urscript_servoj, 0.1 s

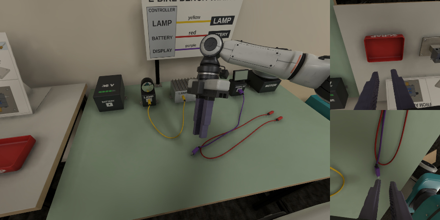R joints 87 47 -87 89 121 -104 -54, 381 -206 87, -51 25 -82, -85 -24 46, 19. L joints 123 80 -89 112 95 -98 33, 439 401 257, 42 0 -91, 0 100 0, 26. Torso joints 318. Base. Head -16 44. Camera 149 -22 451, 69 -20 -69, -28 -96 0
servoj([1.5260, 0.8189, -1.5136, 1.5467, 2.1128, -1.8126, -0.9468]) # right
rq_move(217) # right
servoj([2.1501, 1.3936, -1.5535, 1.9507, 1.6557, -1.7116, 0.5683]) # left
rq_move(203) # left
set_torso([0.318])
set_base([0.000, 0.000, 0.0000])
set_head([-0.2788, 0.7670])

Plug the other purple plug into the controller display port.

servoj([1.4992, 0.8048, -1.5178, 1.5536, 2.0986, -1.7887, -0.9512]) # right
servoj([2.1498, 1.3942, -1.5539, 1.9508, 1.6556, -1.7107, 0.5679]) # left
set_base([0.000, 0.000, -0.0001])
set_head([-0.2808, 0.7663])
